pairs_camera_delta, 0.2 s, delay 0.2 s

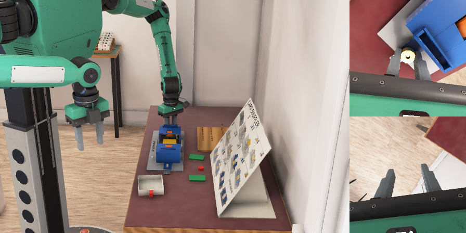R -236 73 1231, 0 91 41, 79 -26 56, 50. L -18 54 2012, 0 91 41, -79 25 -56, 24. Base. Camera 902, 0 -91 -41

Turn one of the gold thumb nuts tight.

R: position x=+0 y=+0 z=+0 | L: position x=+1 y=+0 z=+0 rotation rx=+0.0 ry=+0.1 rz=+0.1 grip=+15 | base forward=+0 left=+0 turn_left=+0.0
